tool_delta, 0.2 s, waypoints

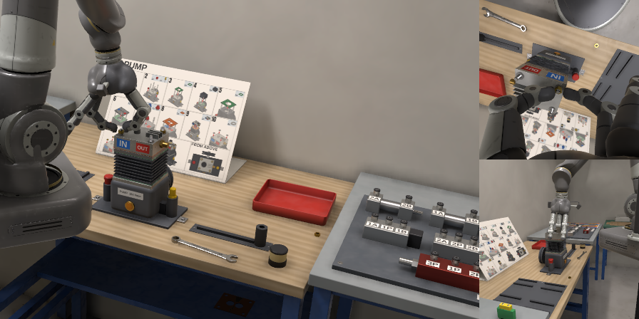R -236 594 1529, 16 99 6, -98 15 14, 13, tips 0 -19 158, 30 124 157, 0 17 160, -30 123 158. Base. Camera 1596, 4 39 92, 100 -9 0

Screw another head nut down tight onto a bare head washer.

R500500500500500452500t500500500i500500500m500500500r500501499 B500500500
